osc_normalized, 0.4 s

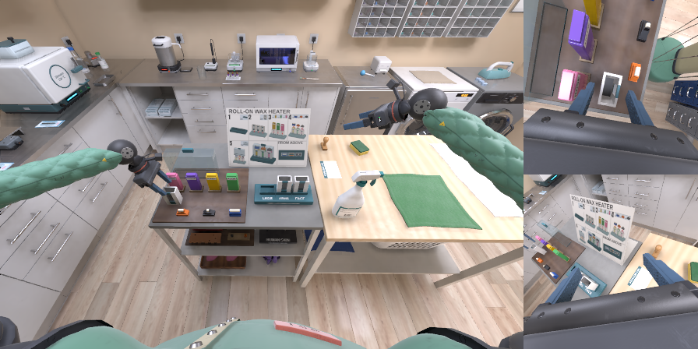R 783 -333 1262, 54 59 -60, 71 -71 -6, 110. L 653 416 1020, 0 -39 -92, -100 -1 0, 57. Base. Camera 142 2 1672, 67 1 -74, 2 -100 0

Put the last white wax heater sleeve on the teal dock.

[0.000, 0.000, 0.000, 0.000, 0.000, 0.000, -1.00, 0.004, -0.049, -0.155, 0.000, 0.000, 0.000, -0.03, 0.000, 0.000, 0.000]
